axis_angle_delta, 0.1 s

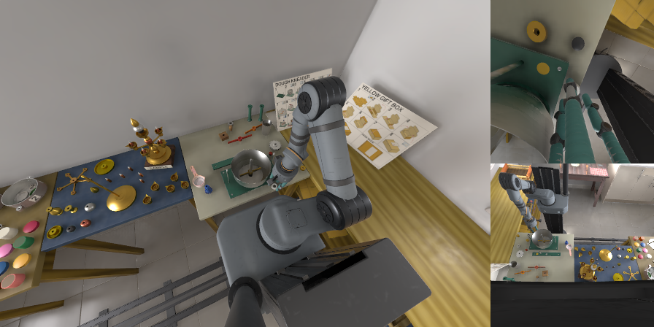R 283 -141 33, 7 7 -99, -48 -87 -10, 41. Base. Head -22 58. Camera 4 143 823, 49 -20 -85, -37 -93 0

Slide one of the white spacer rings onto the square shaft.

position: 0.1 0.0 -1.2; rotation: 0.93 -0.37 0.00 0.5
base: 0.0 0.0 0.0
head: 0.1 -0.2
